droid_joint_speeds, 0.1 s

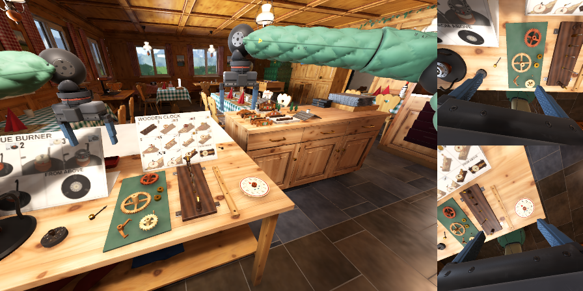R joints 125 39 -101 100 -62 97 -120, 724 -143 368, 0 0 -100, 0 -100 0, 110. L joints 128 63 -107 117 112 -98 52, 628 343 289, 0 0 -100, 0 -100 0, 110. Torso joints 507. Base. Camera 151 -8 497, 89 -9 -45, -10 -99 0

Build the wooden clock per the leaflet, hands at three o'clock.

[0.00, 0.00, 0.00, -0.01, 0.00, 0.01, 0.00, 0.00, -0.09, 0.01, 0.00, 0.07, -0.07, 0.09, -0.04, 0.36, -0.001, 0.000, 0.000, 0.00]
